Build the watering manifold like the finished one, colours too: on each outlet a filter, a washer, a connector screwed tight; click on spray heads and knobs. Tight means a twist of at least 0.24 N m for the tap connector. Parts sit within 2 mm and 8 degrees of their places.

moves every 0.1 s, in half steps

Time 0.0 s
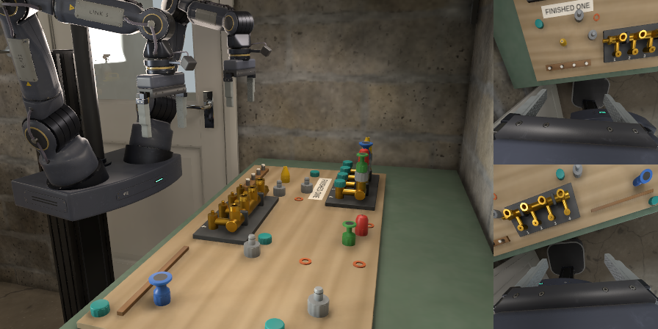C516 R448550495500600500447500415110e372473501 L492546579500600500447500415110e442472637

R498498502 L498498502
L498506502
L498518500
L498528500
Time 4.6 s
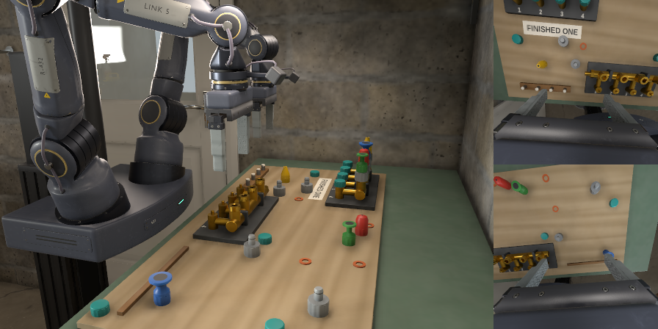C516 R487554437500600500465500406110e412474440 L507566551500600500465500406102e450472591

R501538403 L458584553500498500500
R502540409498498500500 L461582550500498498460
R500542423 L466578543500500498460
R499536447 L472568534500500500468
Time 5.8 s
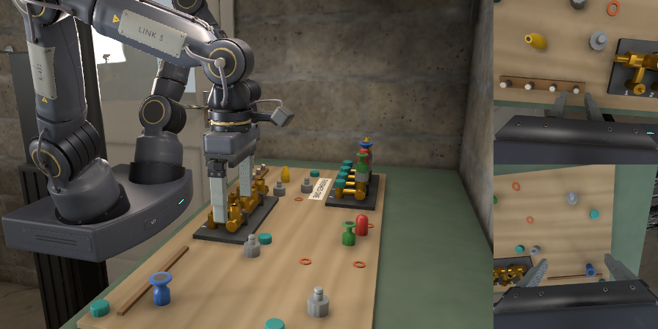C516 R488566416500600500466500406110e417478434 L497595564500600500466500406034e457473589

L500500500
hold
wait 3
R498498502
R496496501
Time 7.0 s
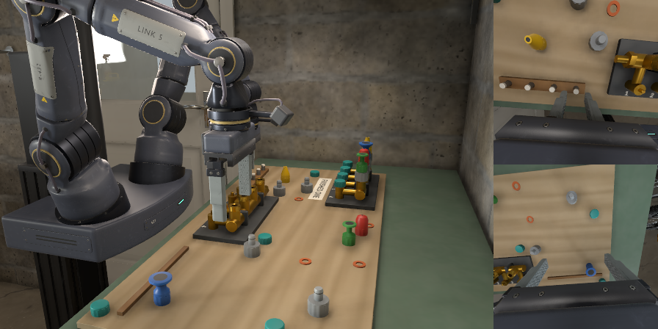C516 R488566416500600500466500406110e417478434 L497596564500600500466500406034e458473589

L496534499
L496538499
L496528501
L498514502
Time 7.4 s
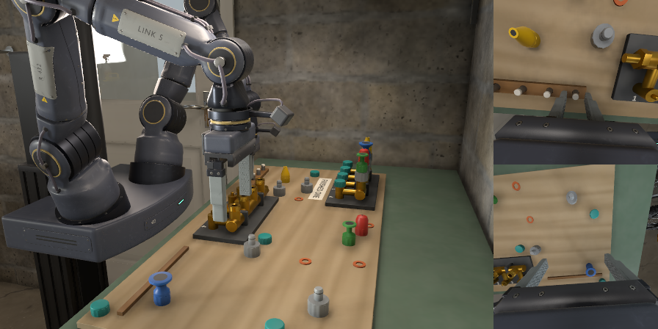C516 R488566416500600500466500406110e417478434 L496603564500600500466500406034e466475586

hold
hold
hold
L498500500500500500475
hold
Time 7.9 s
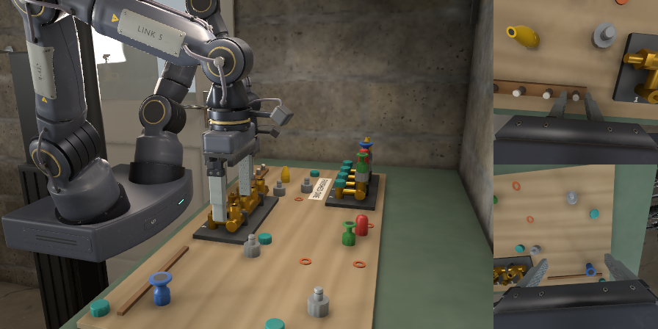C516 R488566416500600500466500406110e417478434 L496604564500600500466500406034e467476585

hold
hold
hold
hold
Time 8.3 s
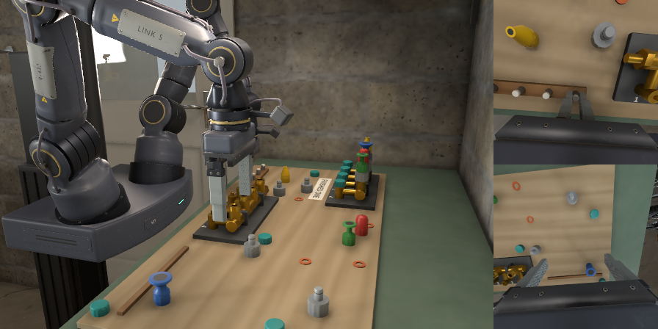C516 R488566416500600500466500406110e417478434 L496604564500600500466500406012e467476585

hold
hold
L500490502
L498476502
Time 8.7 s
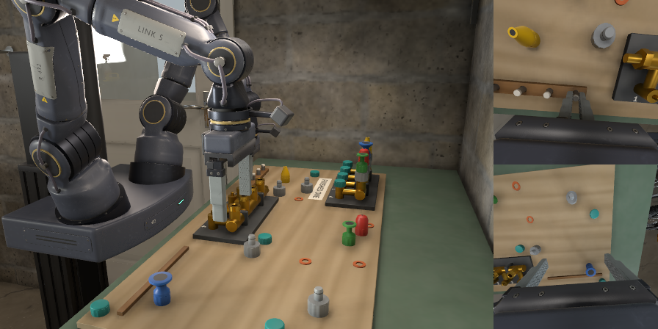C516 R488566416500600500466500406110e417478434 L496603564500600500466500406012e466475586

L498458489
L495440469
L492440442
L489454415
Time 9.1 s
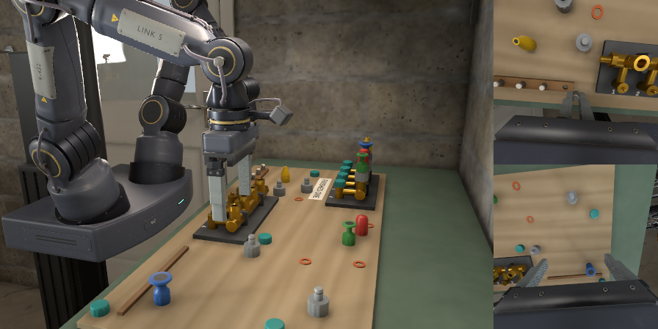C516 R488566417500600500466500406110e417478434 L495591555500600500466500406012e456473588

R500500500 L489466401
L488472394
L487474392
L487476392
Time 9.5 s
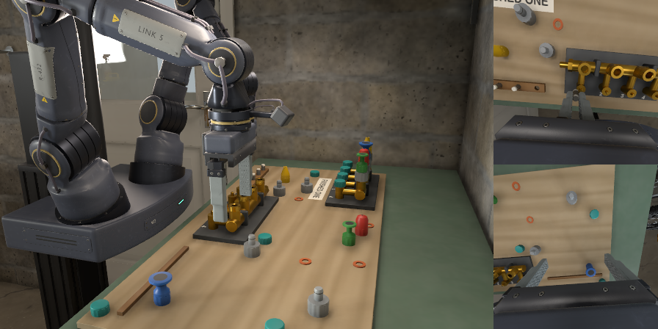C516 R488566416500600500466500406110e417478434 L493585532500600501466501406012e461472581

L486478394
L487478392
L487480392
L487482392
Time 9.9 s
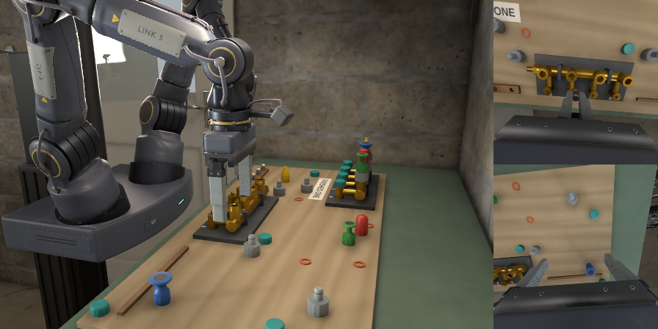C516 R488566416500600500466500406110e417478434 L490581508500600501466501406012e467473568

L488484396
L491488405
L490492417
L490494429
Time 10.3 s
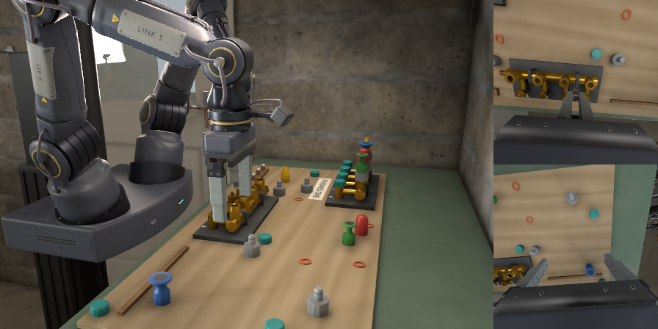C516 R488566416500600500466500406110e417478434 L488578488500600501466501406012e471476553

L493500446
L495506462
L496510479
L497512491
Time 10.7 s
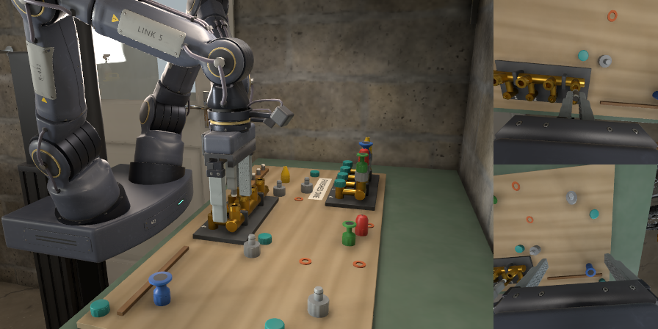C516 R488566416500600500466500406110e417478434 L487580480500600500466500406012e472479545

L500512500
L499508504
hold
hold
L500498502
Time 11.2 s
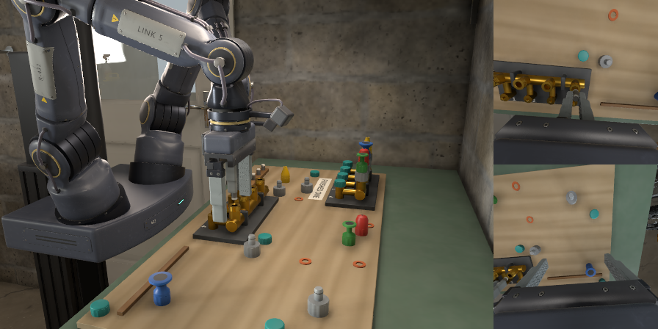C516 R488566416500600500466500406110e417478434 L487582480500600500466500406012e473479544

hold
hold
hold
hold
hold
L499500504
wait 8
L497504504
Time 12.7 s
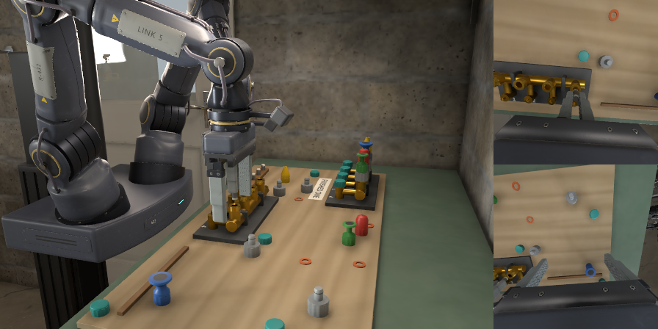C516 R488566416500600500466500406110e417478434 L487582481500600500466500406012e473479544

L497512504
L497518504
L498518502
L498514502
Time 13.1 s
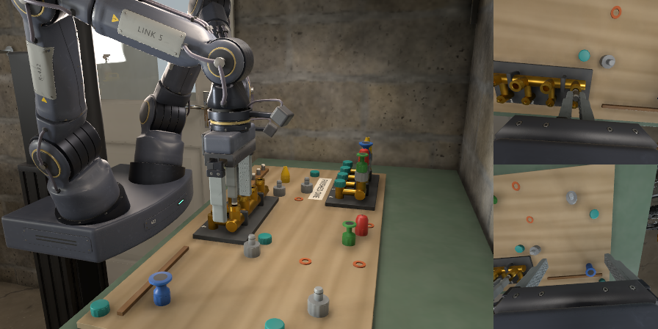C516 R488566416500600500466500406110e417478434 L487585481500600500466500406012e474480543

hold
L499502504
hold
hold
hold
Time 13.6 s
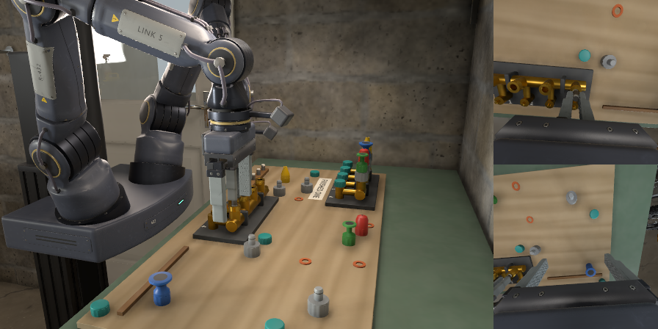C516 R488566416500600500466500406110e417478434 L487586481500600500466500406012e474480542

L500506502
L500514502
L500516502
L498512502
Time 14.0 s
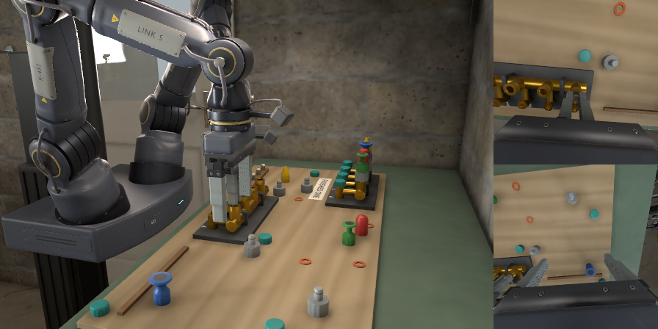C516 R488566416500600500466500406110e417478434 L487589481500600500466500406012e474481541

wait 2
L500498502
hold
L500498502500500500513
hold
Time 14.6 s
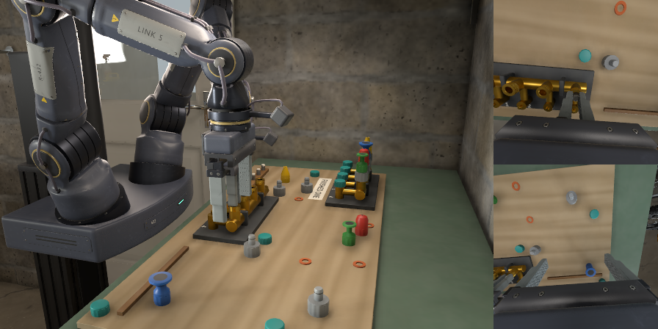C516 R488566416500600500466500406110e417478434 L487589481500600500466500406012e475482541

hold
hold
hold
hold
hold
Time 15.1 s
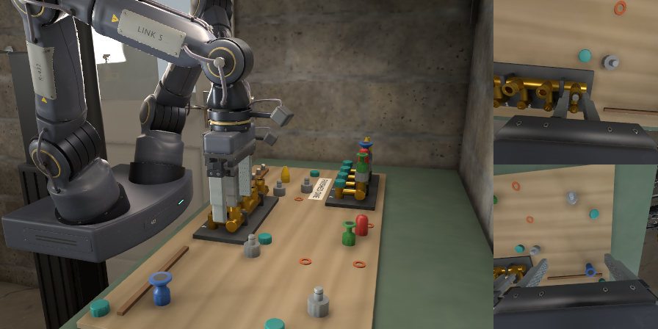C516 R488566416500600500466500406110e417478434 L487589481500600500466500406025e475482541

L498484502
L499470506500500500509
L503458527
L507456552
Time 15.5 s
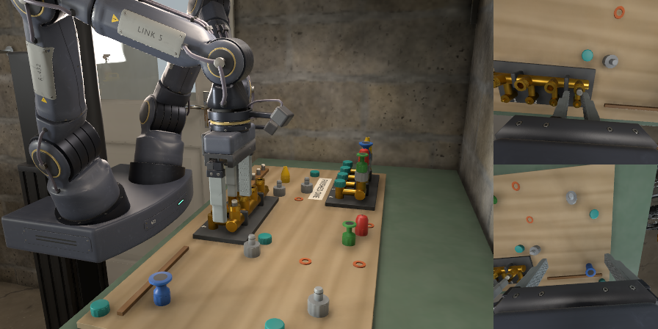C516 R488566416500600500466500406110e417478434 L488583484500600500466500406025e473479545

L508472581
L512490602
L515500610
L515504608
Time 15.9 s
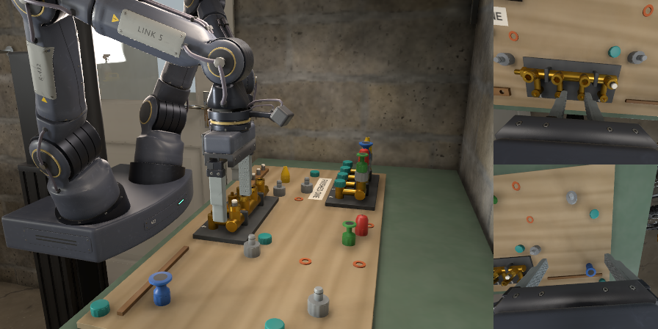C516 R488566416500600500466500406110e417478434 L491581506500600500466500406034e469475562

L515508610
L513508610
L513510608
L513510608
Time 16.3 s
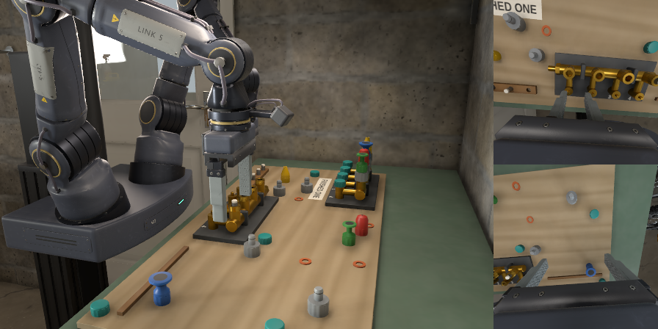C516 R488566416500600500466500406110e417478434 L494583529500600500466500406034e463473577

L514512606
L515512608
L515514608
L513516608
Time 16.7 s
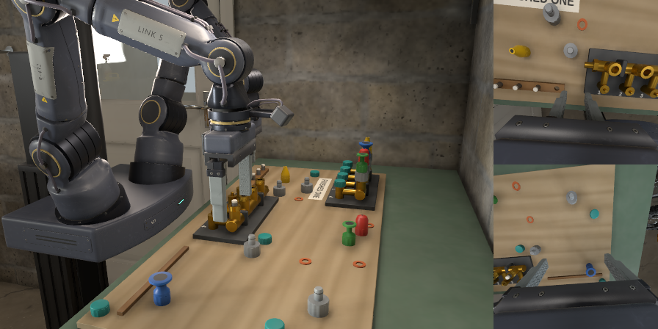C516 R488566416500600500466500406110e417478434 L497586552500600500466500406034e456472587

L512516602
L511516595
L510516581
L508516567
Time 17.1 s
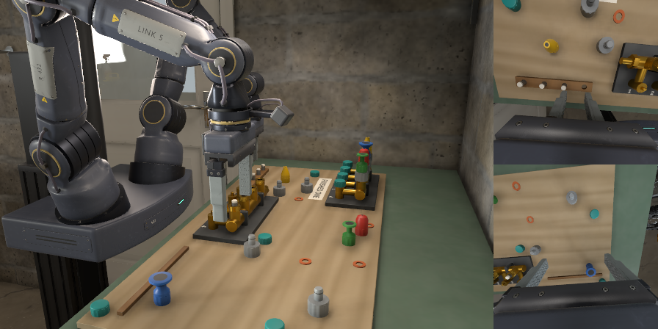C516 R488566416500600500466500406110e417478434 L500590571500600500466500406034e452473591

L507516550
L504516535
L503514519
L501512508
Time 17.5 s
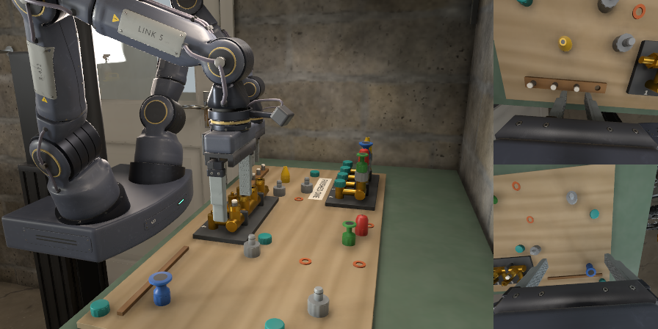C516 R488566417500600500466500406110e417478434 L501594578500600500466500406034e454473591

L498508502
L498506500
L498502500
hold
hold
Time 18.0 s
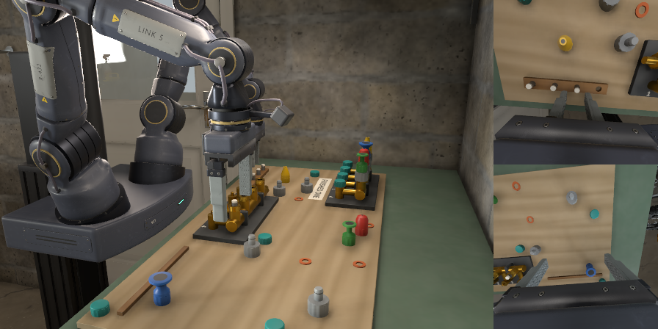C516 R488566417500600500466500406110e417478434 L501595578500600500466500406034e456473591

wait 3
L498498498
hold
hold
L498500502
L498502502
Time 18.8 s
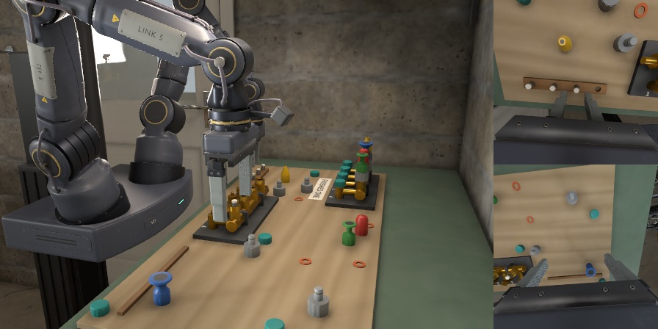C516 R488566416500600500466500406110e417478434 L501595578500600500466500406034e456473591

L498512500
L496524497
L496534497
L496538499
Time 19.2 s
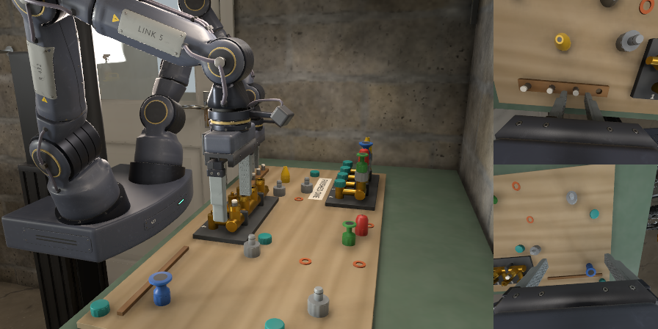C516 R488566416500600500466500406110e417478434 L501600577500600500466500406034e461475589

L498528500
L498514500
hold
hold
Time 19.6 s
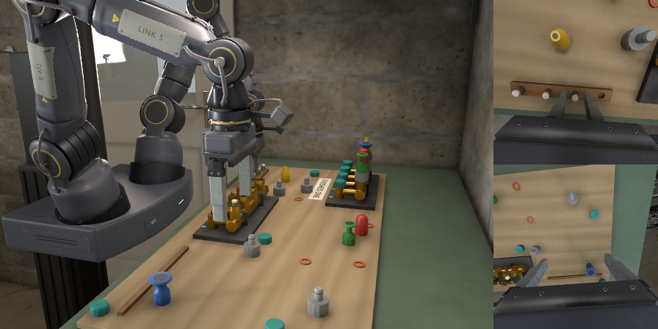C516 R488566417500600500466500406110e417478434 L501604577500600500466500406034e466476588

hold
L498498500498500500475
hold
hold
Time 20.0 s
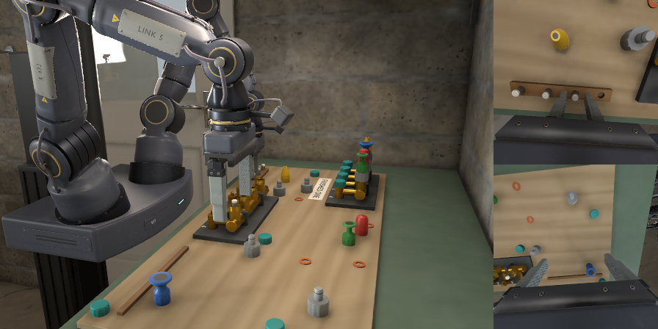C516 R488566417500600500466500406110e417478434 L501604577500600499466499406034e465476589

hold
hold
L500500502
hold
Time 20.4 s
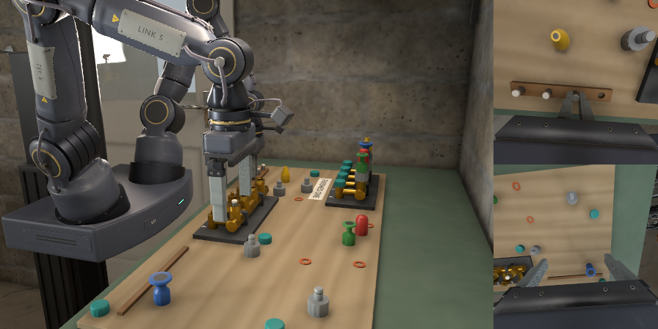C516 R488566416500600500466500406110e417478434 L501604577500600499466499406012e466476589

hold
L498490500
L498478500
L496460489
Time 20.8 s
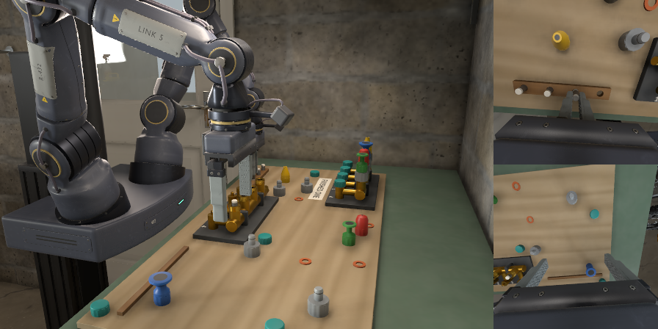C516 R488566417500600500466500406110e417478434 L501601577500600499466499406012e463475589

L495446469
L492444440
L491454415
L489466405
